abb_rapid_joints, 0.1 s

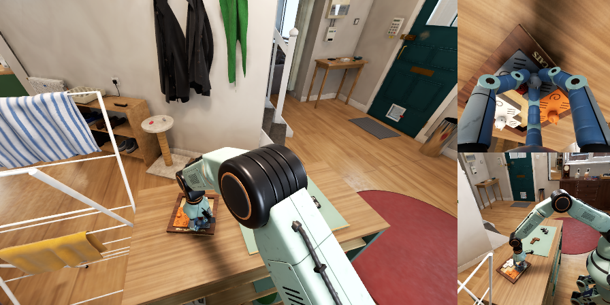R joints -33 43 85 -5 46 -66, 456 319 858, -2 0 -100, -23 97 0, 15, tips 0 -15 146, 13 8 146, -14 9 146. Torso joints 270. Base. Camera 59 208 1532, 78 -2 -62, -2 -100 0
MoveAbsJ [-33.4,43.3,84.7,-5.4,46.4,-66.1], vmax, fine, tool0;
g_MoveTo 15.0;
Set_thumb [0.0,-14.7,145.9];
Set_index [13.4,7.7,146.3];
Set_middle [-13.8,8.6,145.6];
Set_torso [270.4];
Set_base [0.0,0.0,0.0];

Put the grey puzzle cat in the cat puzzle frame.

MoveAbsJ [-33.4,43.2,84.9,-5.5,46.3,-66.0], vmax, fine, tool0;
g_MoveTo 0.0;
Set_thumb [0.0,-1.2,138.9];
Set_index [-5.1,-2.8,135.3];
Set_middle [3.7,-0.9,135.1];
